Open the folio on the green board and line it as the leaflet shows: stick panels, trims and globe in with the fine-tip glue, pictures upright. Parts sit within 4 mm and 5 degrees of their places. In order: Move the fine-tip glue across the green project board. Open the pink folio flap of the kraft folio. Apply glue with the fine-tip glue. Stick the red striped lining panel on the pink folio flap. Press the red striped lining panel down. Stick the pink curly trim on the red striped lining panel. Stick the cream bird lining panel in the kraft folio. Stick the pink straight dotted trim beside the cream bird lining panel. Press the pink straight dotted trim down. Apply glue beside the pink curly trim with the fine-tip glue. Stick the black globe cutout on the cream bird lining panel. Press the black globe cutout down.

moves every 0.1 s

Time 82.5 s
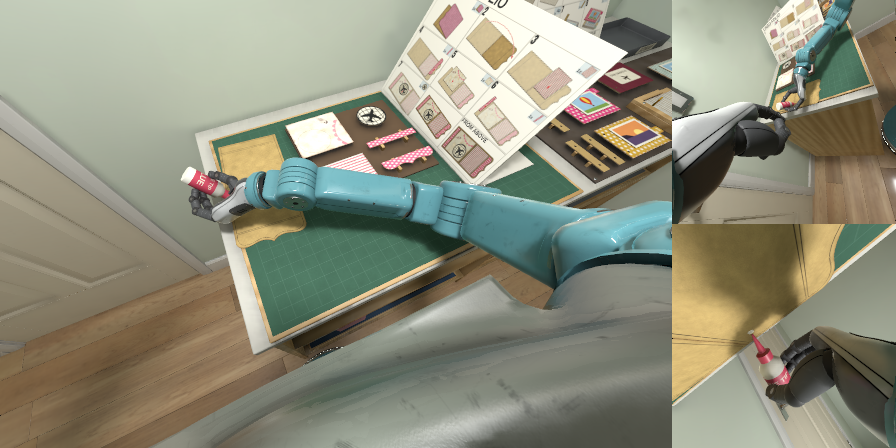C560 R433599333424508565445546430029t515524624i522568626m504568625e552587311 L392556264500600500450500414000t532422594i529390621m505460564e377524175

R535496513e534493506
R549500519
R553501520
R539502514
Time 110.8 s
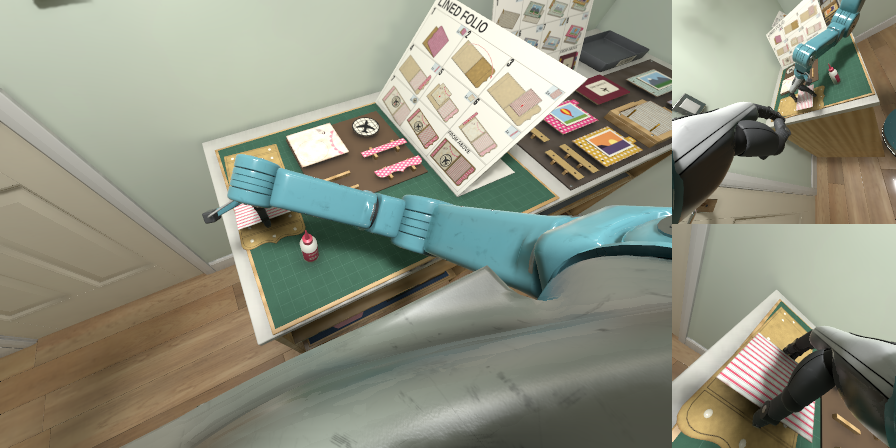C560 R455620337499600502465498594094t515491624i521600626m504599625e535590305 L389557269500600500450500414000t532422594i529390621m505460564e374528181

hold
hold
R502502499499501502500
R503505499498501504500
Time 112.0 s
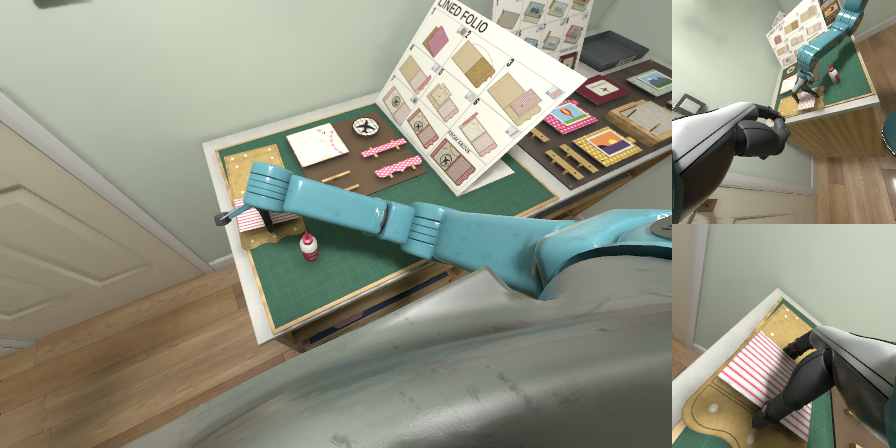C560 R456624336492600499466498594096t515489623i521601626m504601625e539593303 L389557269500600500450500414000t532422594i529390621m505460564e374528181

Rt500498499i500503499m500503500
Rt500495498i500508496m500507499
Rt500497499i500508497
Ri500505498
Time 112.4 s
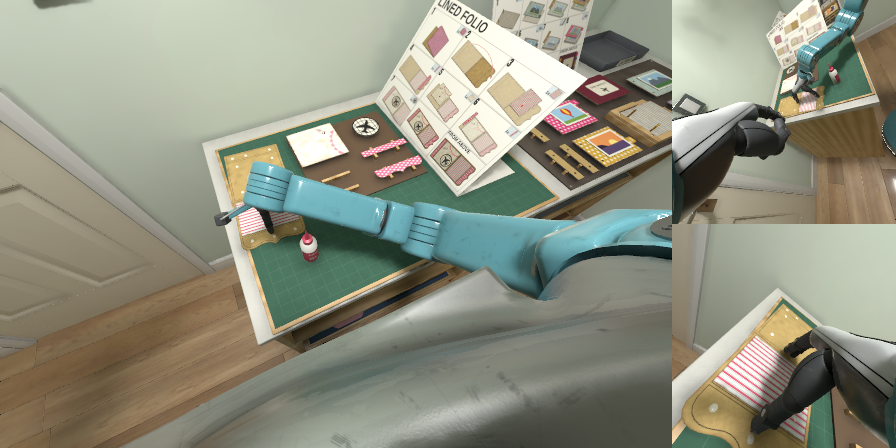C560 R456624336492600499466498594096t515485622i521604625m504607624e539593303 L389557269500600500450500414000t532422594i529390621m505460564e374528181

Rt500501500m500501500
hold
R501495499
R503491495500499499500
R508493483499495496500
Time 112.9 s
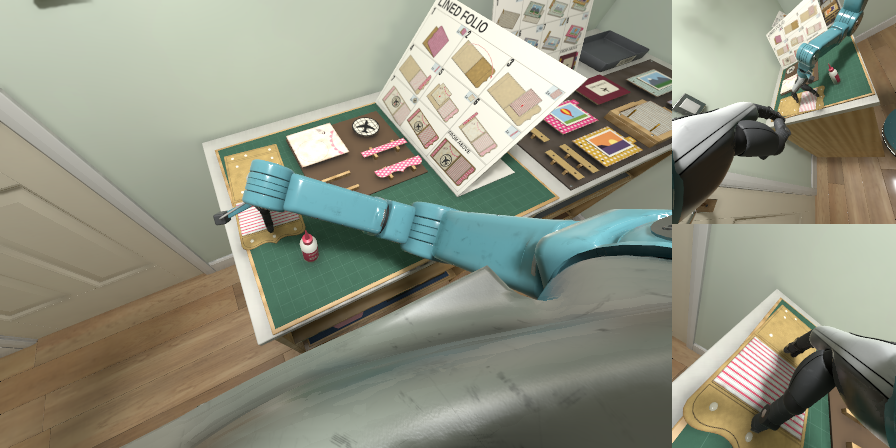C560 R456622335492600499465498594096t515486622i521604625m504608624e539593303 L389557269500600500450500414000t532422594i529390621m505460564e374528181

R513499472498492493500
R512504475498493493500
R508507485499495495500
R503507493
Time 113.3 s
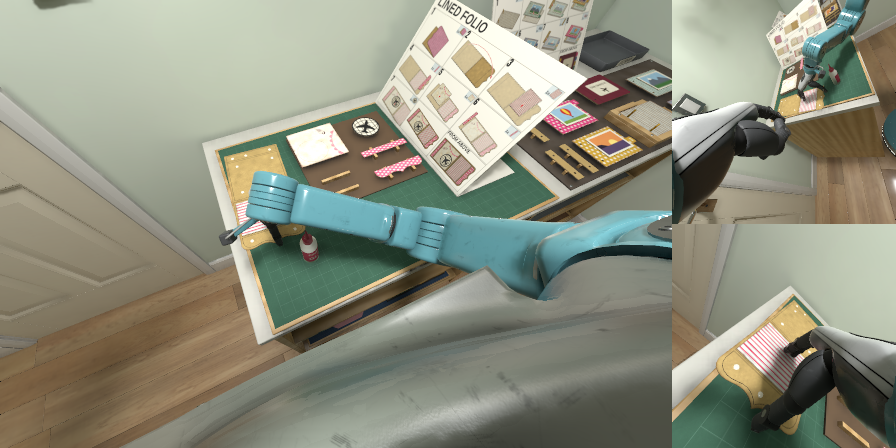C560 R461623326501600497456503590096t515486622i521604625m504608624e542594302 L389557269500600500450500414000t532422594i529390621m505460564e374528181

R501505498
R500503500
hold
hold
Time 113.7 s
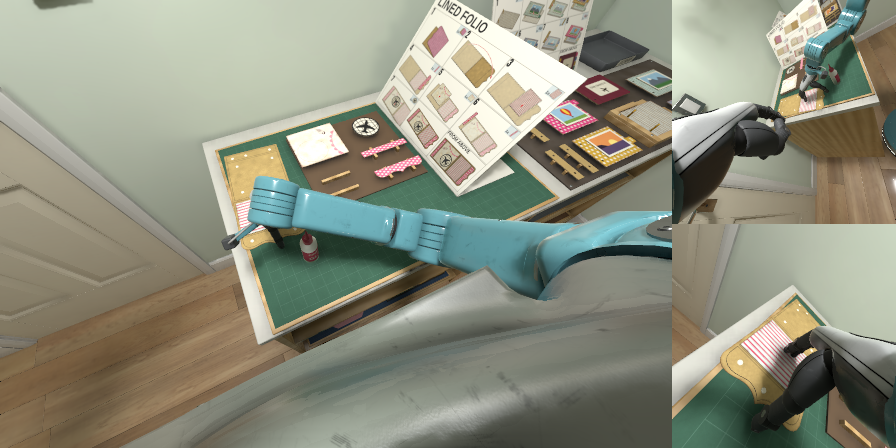C560 R461624326501600497456503590096t515486622i521604625m504608624e542594301 L389557269500600500450500414000t532422594i529390621m505460564e374528181

R500496500t500504502i500495501m500496501
R503490501t500509502i500489500m500490501
R517481510t500510502i501490500m500489501e513494512
R533477519t500510501i501494499m500489501
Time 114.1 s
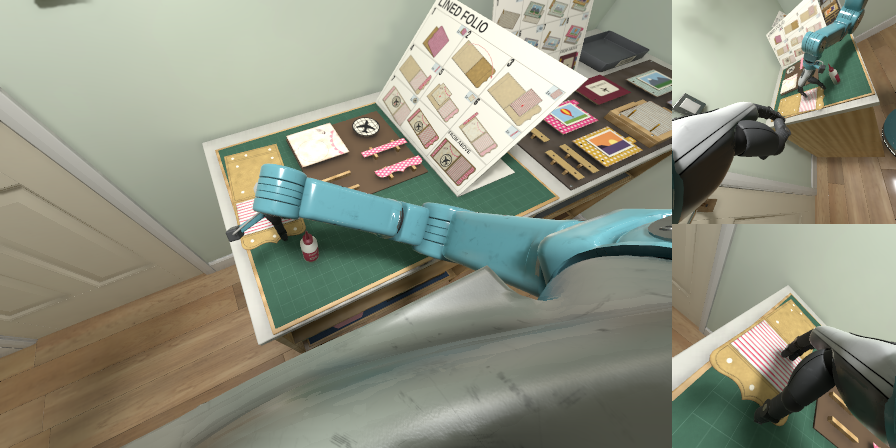C560 R466618328502600497456503590084t515495624i521592626m504598625e544593304 L389557269501600500450500414000t532422594i529390621m505460564e374528181

R542479525t500511500i500493499m500488500
R545484525500500500500t500512500i500489500m500488500
R546488525501500500500t500512500i500489500m500488500
R546491526t500512500i500490500m500488500
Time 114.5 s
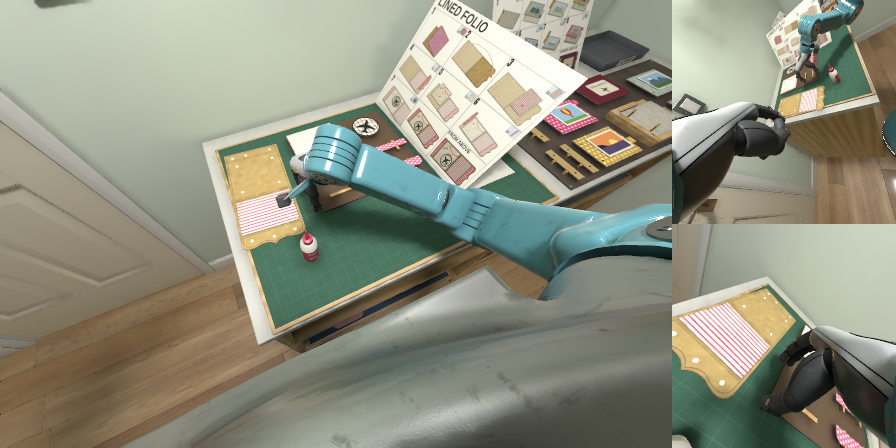C560 R485612339501600498456502590058t515509624i521581626m504583625e561590308 L389556269501600500450501414000t532422594i529390621m505460564e374528181

R547494527t500510500i500495500m500495500e545486504
R547495527500501500500t500503500i500496500m500495500e545484502
R547497526t500503500e544483497
R547499526501500500500t500499500m500499500e543482494
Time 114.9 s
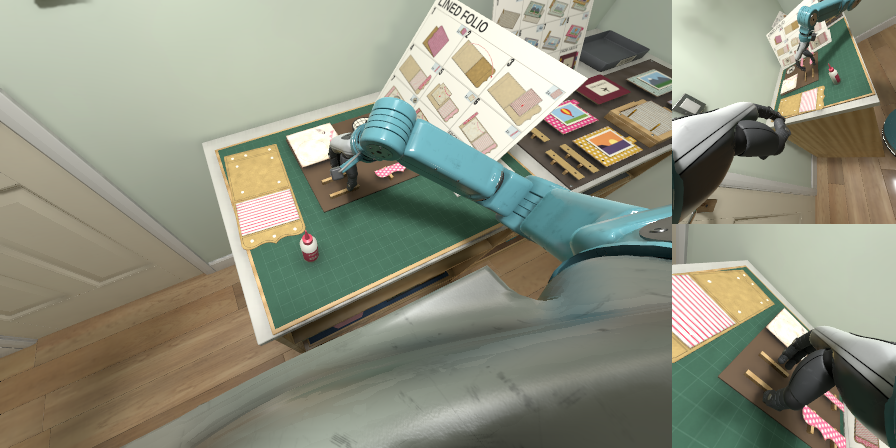C560 R505610350501600498456502590046t515515624i521576626m504577625e580584308 L389557269501600500450501414000t532422594i529390621m505460564e374528181

R547501527501500500500t500501500i500499500m500499500e541480493
R547503527
R547504527t500501500
R545506525501501500500t500502500i500501500
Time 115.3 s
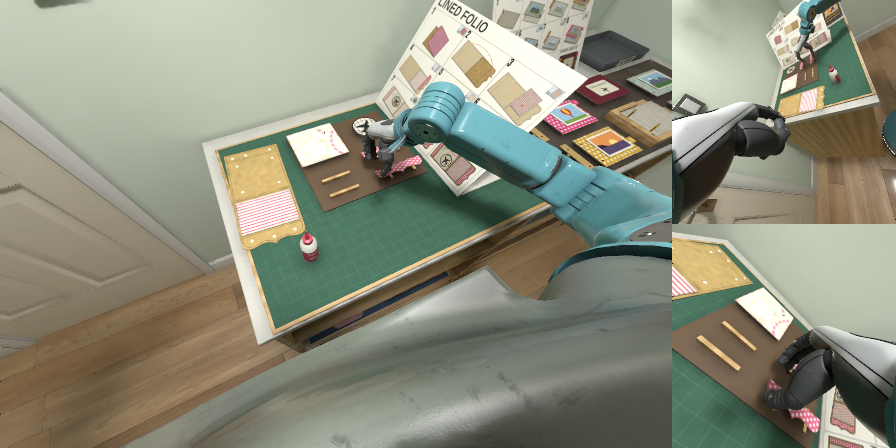C560 R525611362501600499456501590045t515516624i521576626m504577625e596575305 L389557269501600500450500414000t532422594i529390621m505460564e374528181

R540508523
R533509519
R520505511
hold
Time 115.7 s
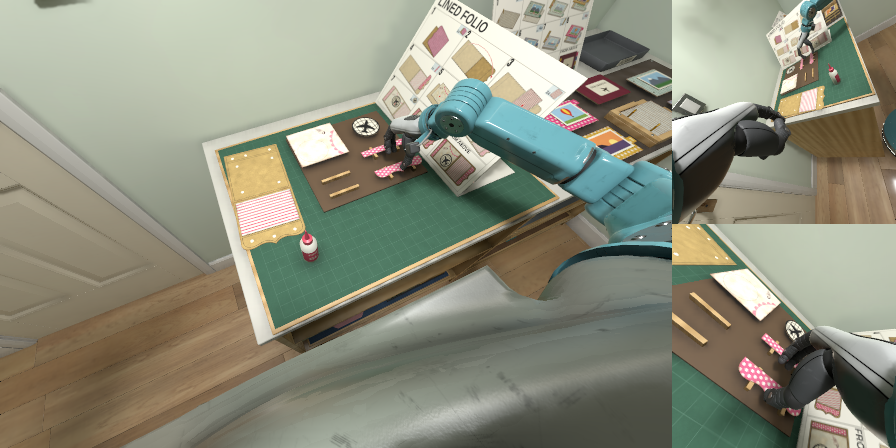C560 R536614368500600499457501590044t515517624i521577626m504576625e604569302 L389557269500600500450500414000t532422594i529390621m505460564e374528181

R500500500501500500500
hold
hold
R500509498
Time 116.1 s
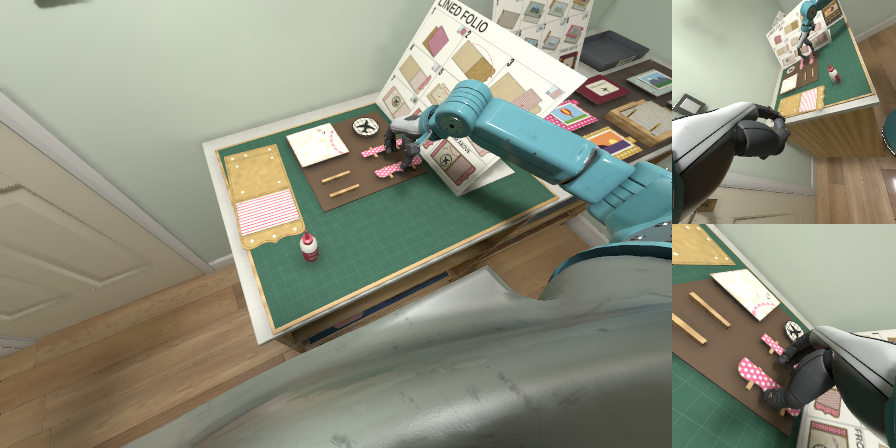C560 R536614368500600500457500590044t515517624i521577626m504576625e604569302 L389557269500600500450500414000t532422594i529390621m505460564e374528181

R500517497
R500517498
R500511500
R500509500
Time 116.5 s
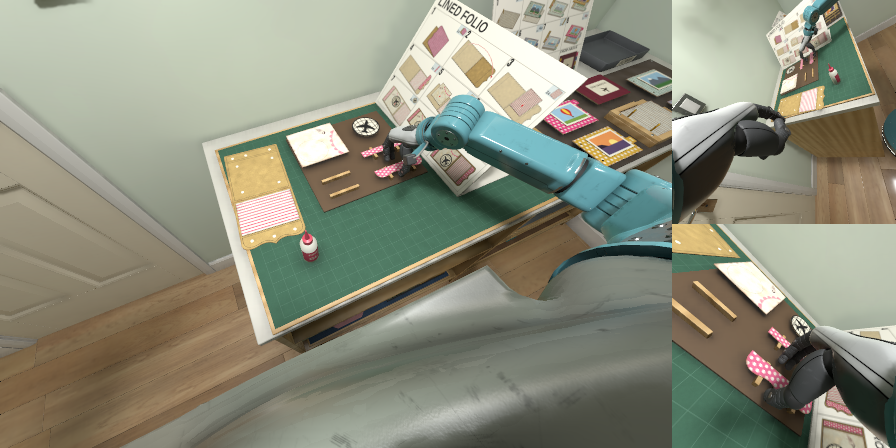C560 R536620368500600500457500590044t515517624i521577626m504576625e604572300 L389557269500600500450500414000t532422594i529390621m505460564e374528181

R500508500
hold
hold
R500500500
Rt500505500i500495500m500495500
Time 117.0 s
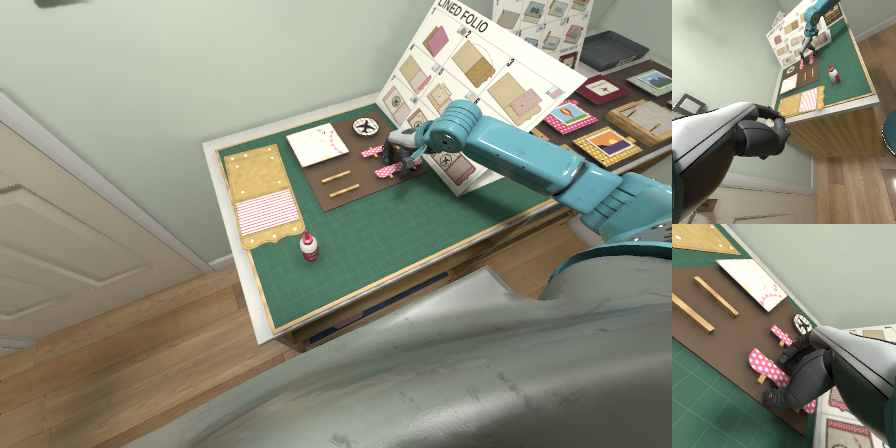C560 R536622368501600500457500590044t515517624i521577626m504576625e604572300 L389557269500600500450500414000t532422594i529390621m505460564e374528181

hold
Rt500505500i500495500m500495500
Rt500504500i500495500m500495500
Rt500504500i500495500m500495500
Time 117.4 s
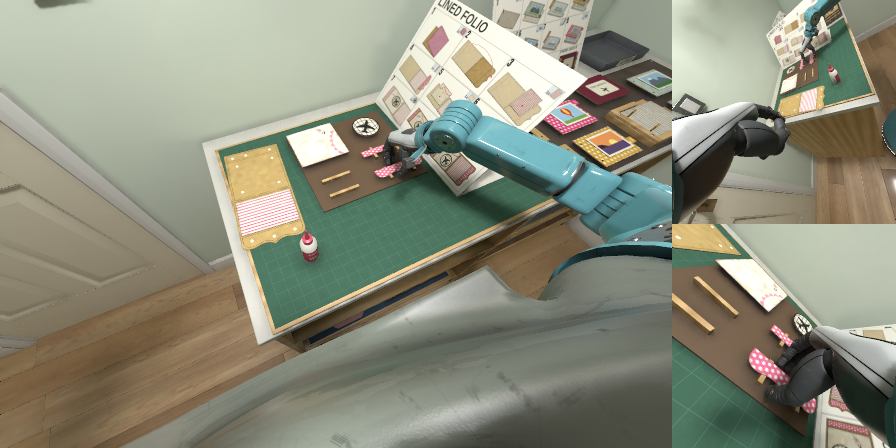C560 R536622368501600500457500590031t516523625i521570626m504570626e604572300 L389557269500600500450500414000t532422594i529390621m505460564e374528181

Rt500504500i500494500m500495500
Rt500505500i500494500m500495500
Rt500505500i500494500m500495500
Rt499505500i500494500m500495500
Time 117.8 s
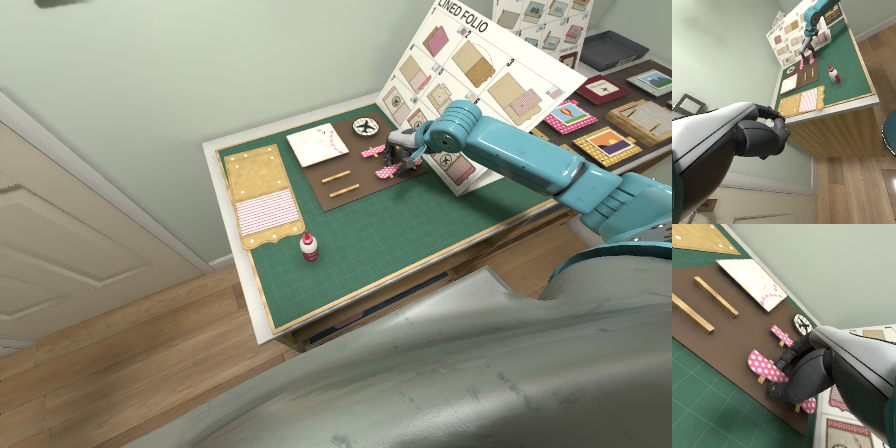C560 R536622368500600500457500590022t516527625i521564626m504564626e604572300 L389557269500600500450500414000t532422594i529390621m505460564e374528181

Rt500501499i500499499m500499499
Rm500500499
Rt500502499
hold
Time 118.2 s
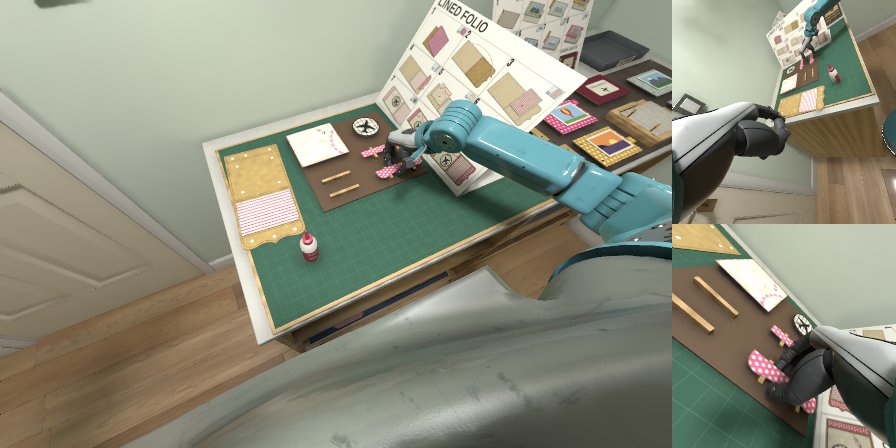C560 R536622368500600500457500590022t515527624i521564625m504564625e604572300 L389557269500600500450500414000t532422594i529390621m505460564e374528181

hold
R500496500
R500492500
R500486500
R500484500
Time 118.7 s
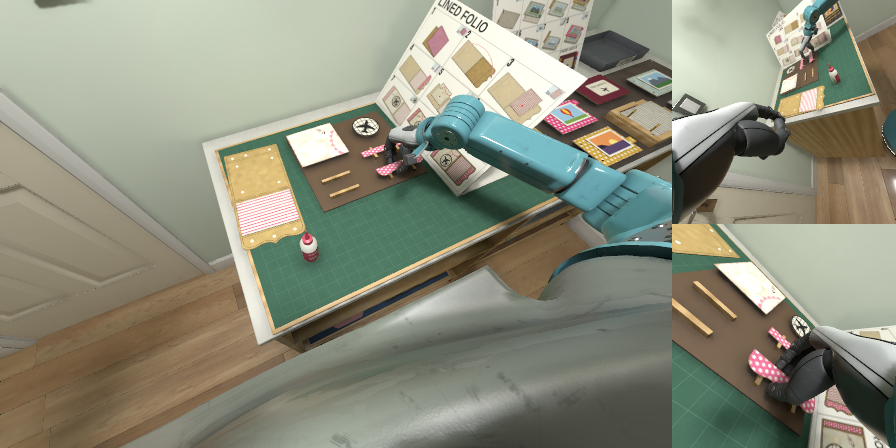C560 R536619368500600500457500590022t515527624i521564625m504565625e604571300 L389557269500600500450500414000t532422594i529390621m505460564e374528181

R500489500
hold
hold
hold
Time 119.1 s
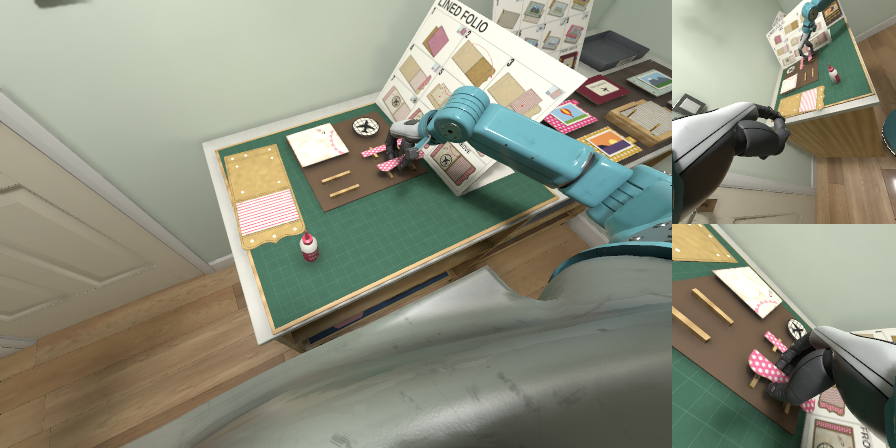C560 R536616368501600500457500590022t515527624i521564625m504565625e604570301 L389557269500600500450500414000t532422594i529390621m505460564e374528181

R484497491
R468495481500501501500
R458494475
R457496474499502500500
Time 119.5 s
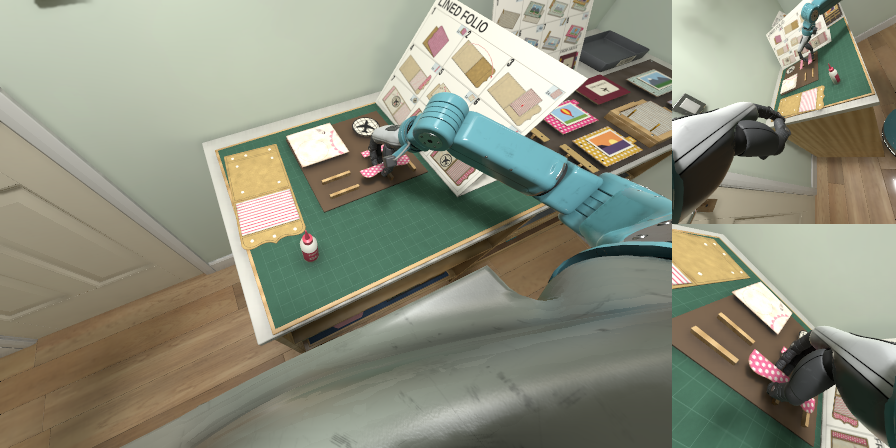C560 R523614360500600500458500591022t515527624i521564625m504565625e599576302 L389557269500600500450500414000t532422594i529390621m505460564e374528181

R456497474499502500500
R456498473500502500500
R455499473500502500500
R456500473
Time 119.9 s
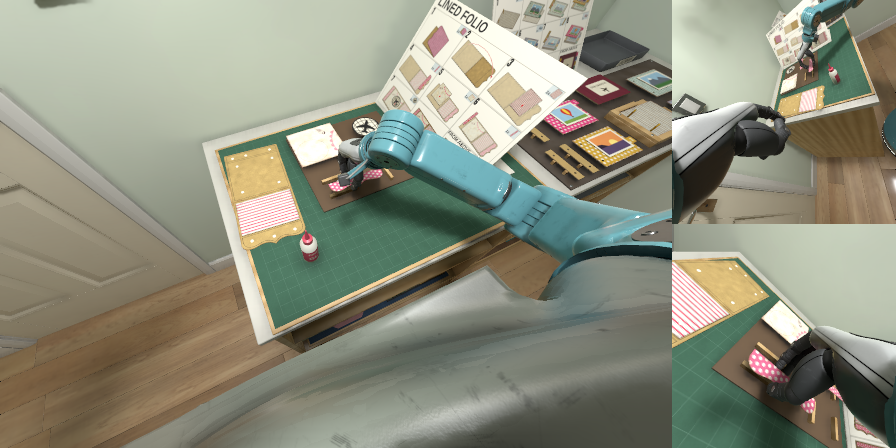C560 R504614348500600500461500592022t515527624i521564625m504565625e583585305 L389557269500600500450500414000t532422594i529390621m505460564e374528181

R456501474500501500500e460515504
R456502474500501501500
R456503474500502501500
R456504473
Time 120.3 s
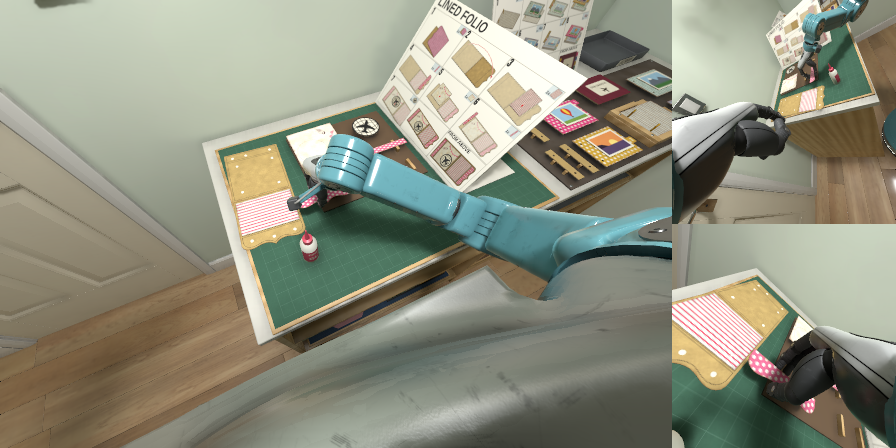C560 R485615337499600500463500593022t515527624i521564625m504565625e566592305 L389557269500600500450500414000t532422594i529390621m505460564e374528181

R456504473500502500500
R456505474
R457507474500501500500e459504492
R459508476500502501500e462502491
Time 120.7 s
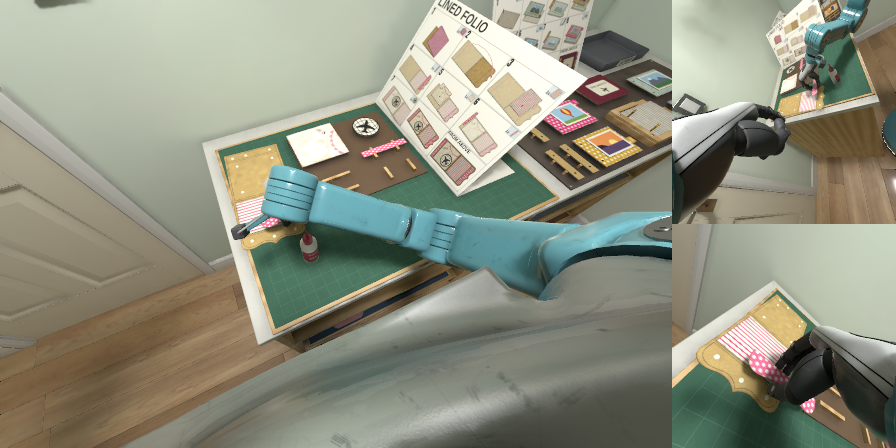C560 R467617326499600500466500594022t515527624i521564625m504565625e547595301 L389557269500600500450500414000t532422594i529390621m505460564e374528181

R466509479
R473508484
R485505491
hold
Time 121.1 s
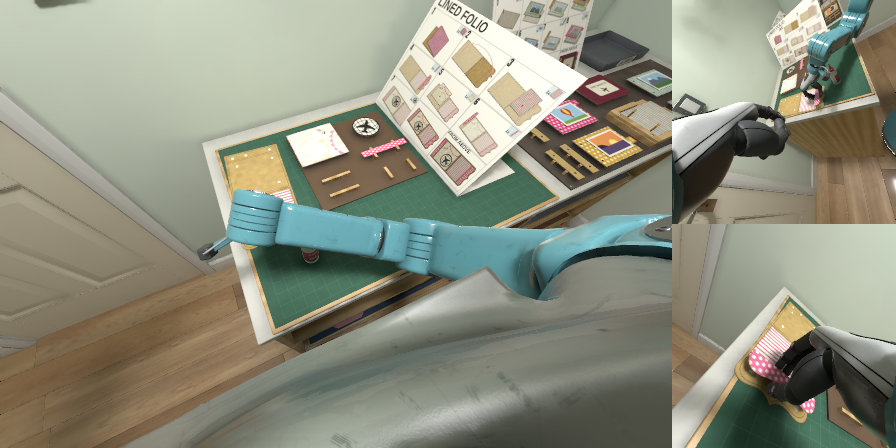C560 R458620320498600500467500594022t515527624i521564625m504565625e536596298 L389557269500600500450500414000t532422594i529390621m505460564e374528181

hold
hold
hold
R500503499500501499500
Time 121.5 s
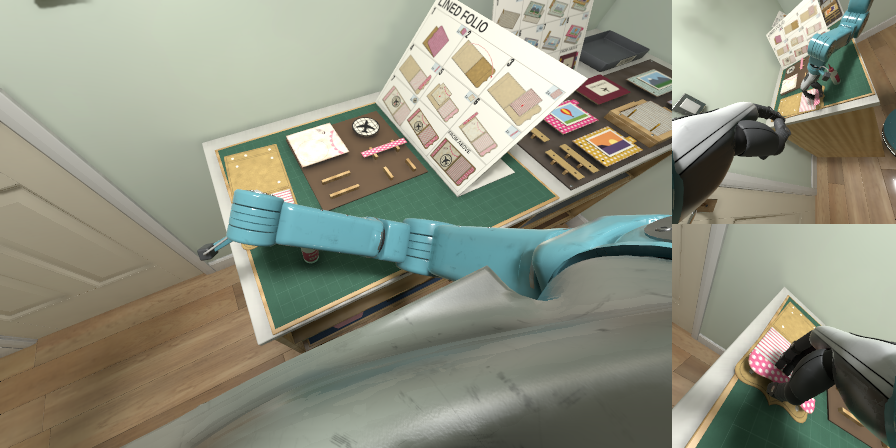C560 R458620320498600500467500594022t515527624i521564625m504565625e537596297 L389557269500600500450500414000t532422594i529390621m505460564e374528181

R500505499500501497500
R500507499501501497500
R501507500501501497500
R501506499
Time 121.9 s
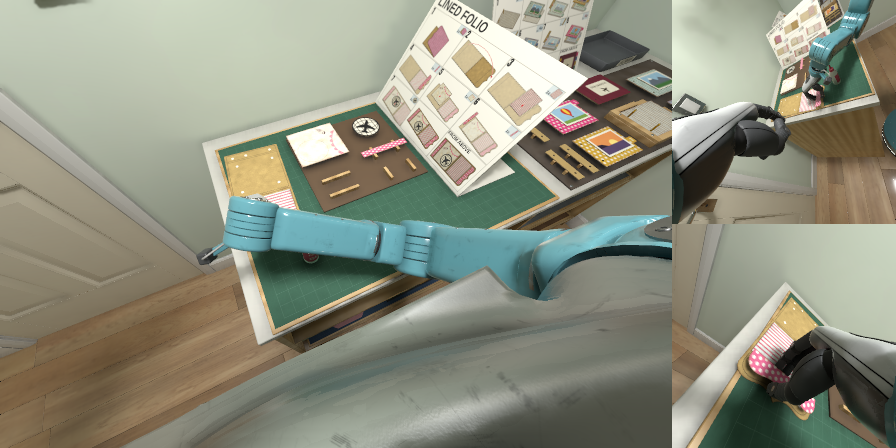C560 R458623320503600501468500595022t515527624i521564625m504565625e535596297 L389557269500600500450500414000t532422594i529390621m505460564e374528181

R500504500i500499500
R500503500t500501500i500499500
Rt500499500i500501500m500501500
Rt500498500i500502500m500502500
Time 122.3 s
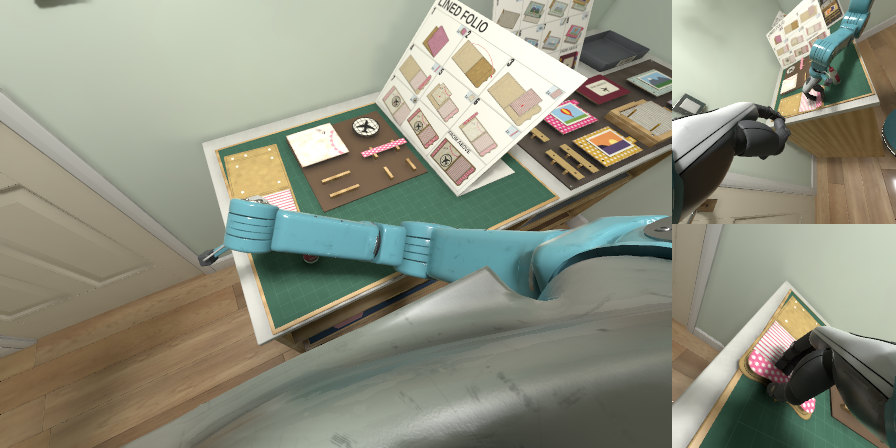C560 R458624320503600501468500595023t515526624i521564625m504565625e535596296 L389557269500600500450500414000t532422594i529390621m505460564e374528181

Rt500498500i500503500m500503500
Rt500497500i500503500m500504500
Rt500496500i500505500m500506500
Rt500497500i500505500
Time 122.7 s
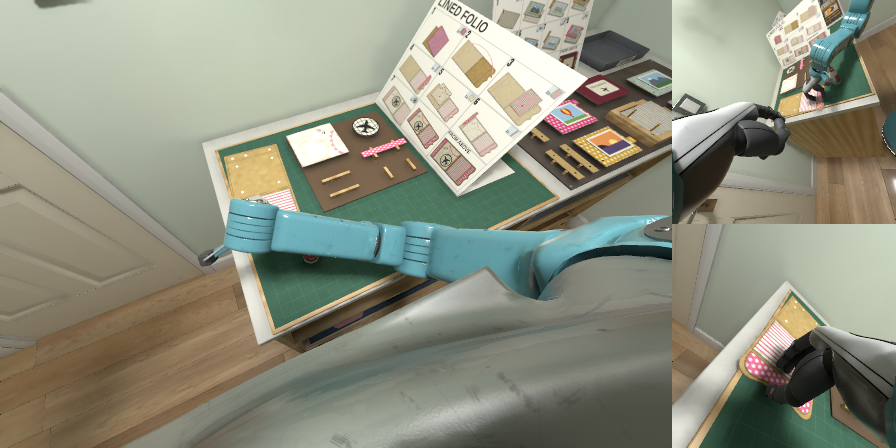C560 R458624320503600501468500595032t515523624i521569625m504570625e535596296 L389557269500600500450500414000t532422594i529390621m505460564e374528181

hold
hold
R500499500
R500496500
R501492498
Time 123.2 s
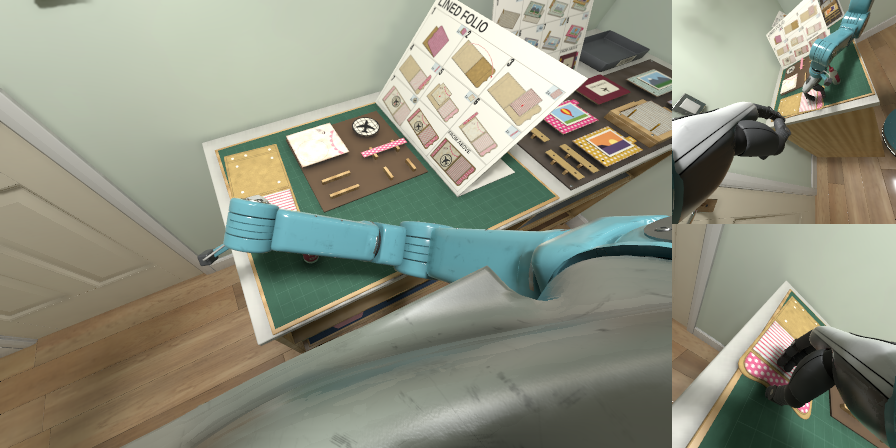C560 R458623320503600501468500595035t515522624i521571625m504572625e535596297 L389557269500600500450500414000t532422594i529390621m505460564e374528181

R508494492498502501500
R515499486496504501500
R514504488497503501500
R507506494
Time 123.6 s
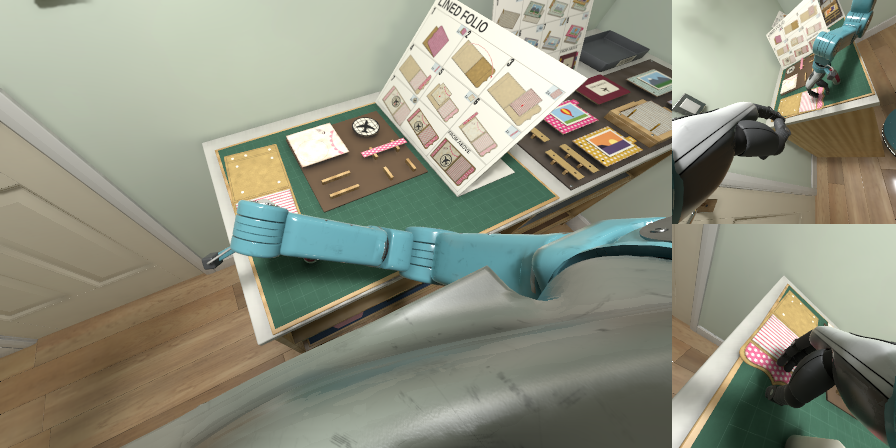C560 R463622315501600497472503596035t515522624i521571625m504572625e538598294 L389556269500600500450500414000t532422594i529390621m505460564e374528181

R502506498499501500500
R500504499
R500502500500500500500
hold
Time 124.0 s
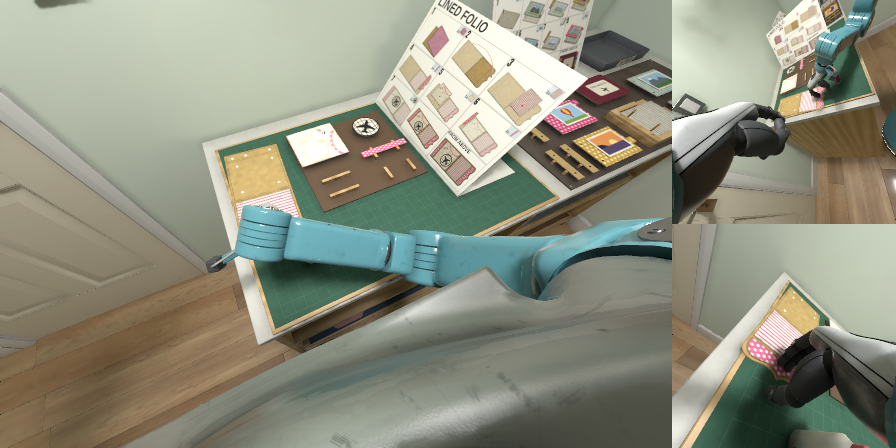C560 R463624315501600496472504596035t515522624i521571625m504572625e539599294 L389557269500600500450500414000t532422594i529390621m505460564e374528181

hold
hold
R500495500t500495500i500506500m500505500e498497504 L511508517
R501489503t500493500i500510500m500509500e498496507 L523516533500498500500e487550547
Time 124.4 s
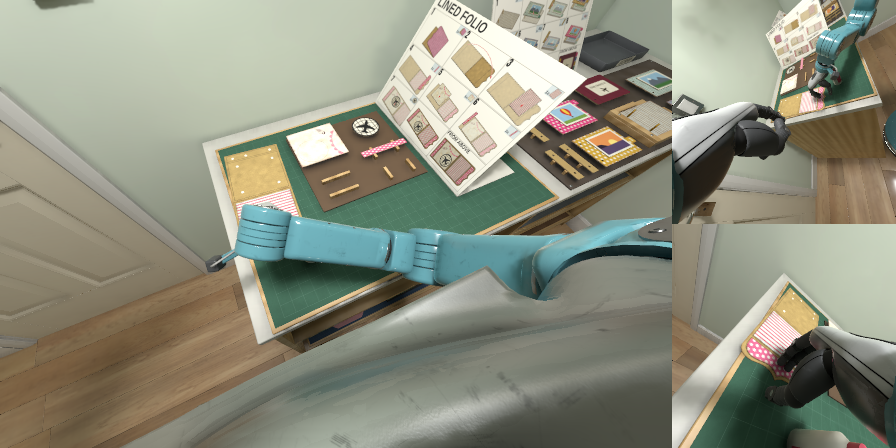C560 R463622315501600497472504596039t515520624i521574625m504575625e539598295 L392559274500600500450500413000t532422594i529390621m505460564e372531185

R508487519t500493500i500508500m500507500e506494512 L528520542501497500500e491553555
R516487534t500496500i500503500m500503500e515493517 L528520541501496500500e498540551
R521488542500499501500e521492519 L528520540501496500500
R522490544500499502500e523491519 L527522540502496500500
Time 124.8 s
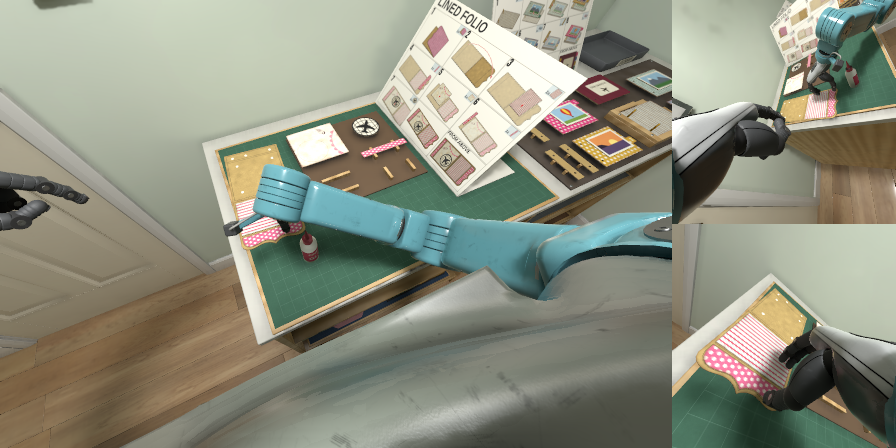C560 R470617329500600496471504596050t515515624i521580625m504580625e544595301 L404567291501600501455501411000t532422594i529390621m505460564e371550207

R522492545500499502500 L526523540502497500500
R521493545 L526523539502497500500
R521494544500499501500 L527524538501497500500
R522495544500499502500 L526524538501497500500
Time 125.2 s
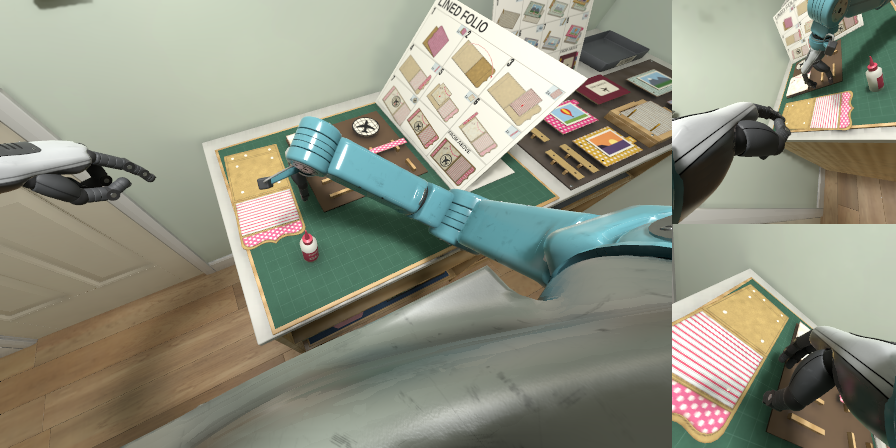C560 R479614348498600496470503595050t515514624i521579625m504580625e553591307 L415577308501600502459502409000t532422594i529390621m505460564e375559225

R522495545500499502500 L526525538502497500500
R522496544 L526525538502497499500
R521497544501499501500 L526526538502497499500
R521498545501499502500 L526526538502497500500
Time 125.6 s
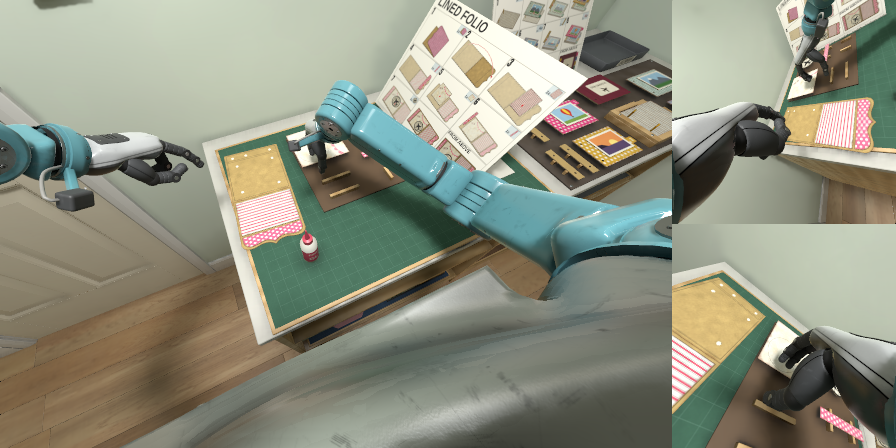C560 R488613367496600496468503595050t515514624i521579625m504580625e559586313 L427588324502600504463504407000t532422594i529390621m505460564e384567239

R522498545500499502500 L526526538501497500500
R522499544500499502500 L526525538501497500500
R522501544501499501500 L526526537502497500500
R522503544501499501500 L526527537502496500500
